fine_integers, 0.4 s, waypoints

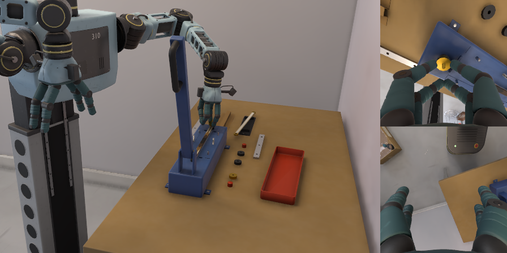R 329 -262 304, 0 0 -100, 0 100 0, 112, tips 19 -66 131, 19 66 131, -19 66 131, -19 -66 131. L 328 353 99, -5 -7 -100, 76 -65 0, 18, tips 19 17 131, 19 -17 131, -19 -6 127, -19 7 127. Base. Camera 1035 -813 640, -51 77 -38, 82 57 3
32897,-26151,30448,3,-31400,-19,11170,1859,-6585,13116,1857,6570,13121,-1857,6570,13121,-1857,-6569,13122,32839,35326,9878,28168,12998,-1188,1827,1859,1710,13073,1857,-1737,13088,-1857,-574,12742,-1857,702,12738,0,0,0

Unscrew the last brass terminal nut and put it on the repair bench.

32903,-26133,30455,3,-31410,-18,11170,1859,-6583,13116,1857,6567,13122,-1857,6567,13122,-1857,-6567,13122,34685,35077,9944,17574,25159,-707,354,1908,797,12774,1857,-440,12588,-1857,-342,12634,-1857,459,12620,28,-41,-4
